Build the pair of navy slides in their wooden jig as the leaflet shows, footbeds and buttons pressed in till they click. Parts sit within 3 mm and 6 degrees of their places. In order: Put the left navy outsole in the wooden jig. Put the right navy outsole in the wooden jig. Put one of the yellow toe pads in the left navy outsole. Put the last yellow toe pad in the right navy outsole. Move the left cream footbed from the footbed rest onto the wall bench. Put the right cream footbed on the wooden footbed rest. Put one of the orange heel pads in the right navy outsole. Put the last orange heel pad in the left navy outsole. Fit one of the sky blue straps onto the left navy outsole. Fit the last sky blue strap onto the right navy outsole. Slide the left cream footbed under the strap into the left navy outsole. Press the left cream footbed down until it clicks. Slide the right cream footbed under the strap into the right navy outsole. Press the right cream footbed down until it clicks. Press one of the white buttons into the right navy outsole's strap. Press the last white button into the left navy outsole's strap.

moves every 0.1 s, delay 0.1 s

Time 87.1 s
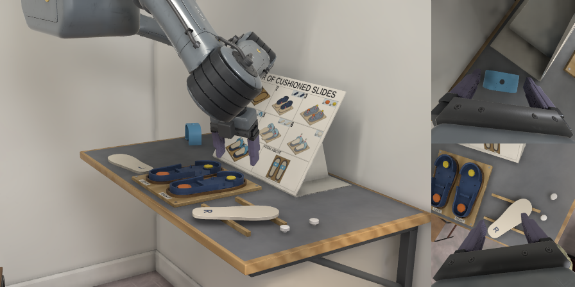C515 R516606594512593536588507453075e505545496 L515625747539588474445500416094e429537730

R507498491500502500500
hold
hold
hold
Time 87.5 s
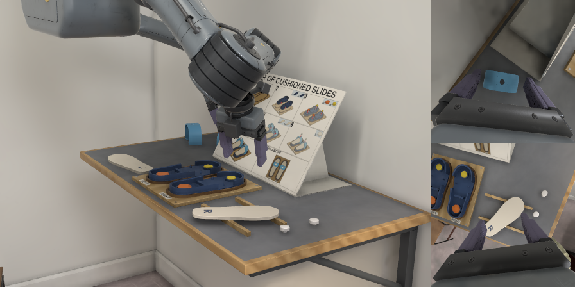C515 R519605591513593535586507450075e506539491 L515625747539588474445500416094e429537730

L500509500
L500517500
L500519500e511501495
L500518500e511499496
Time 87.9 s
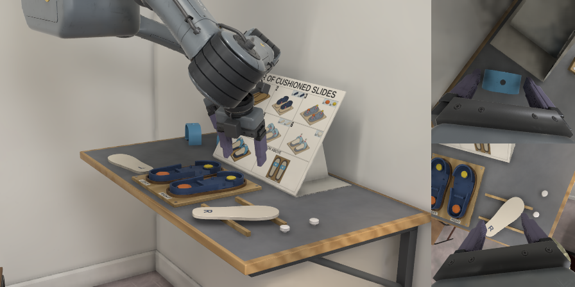C515 R519605591513593535586506450075e506539491 L515630747539588474445500416094e431538728

L500516501e510501495
L500513500e509502495
L500507500
hold
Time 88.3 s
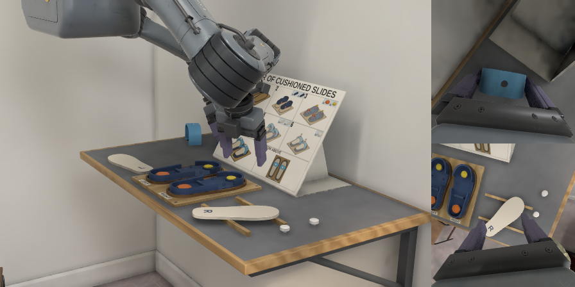C515 R519605591513593535586506450075e506539491 L515636747539588474445500416094e435538726

hold
L500500500500500500490
hold
hold
hold
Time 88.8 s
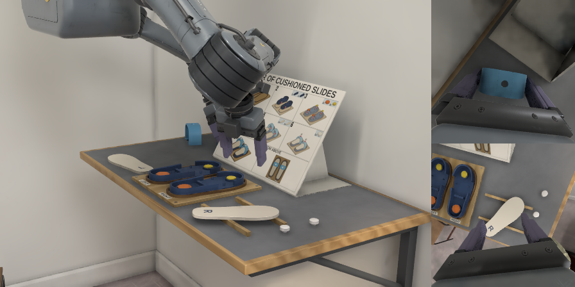C515 R519605591513593535586506450075e506539491 L515637747539588474445500416094e436538726

hold
hold
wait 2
R500500500499504500500 L500489500
R501500499499507500500 L498477499500499500500
